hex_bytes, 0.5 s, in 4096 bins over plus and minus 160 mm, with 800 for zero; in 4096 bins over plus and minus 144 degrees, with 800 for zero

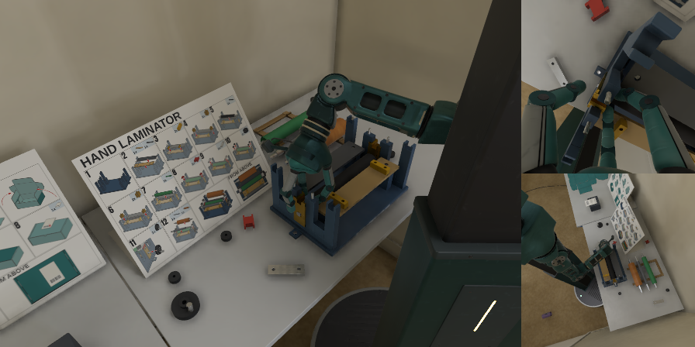R 62 592 585, -4 99 -11, 76 10 65, 41, tips 0 -47 154, 16 9 154, -18 10 152. Base. Camera 695, -5 66 75, 100 7 0

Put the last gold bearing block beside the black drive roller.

7F97EA6CB8008018048CE8008487F19208AC7C571F884806800800800
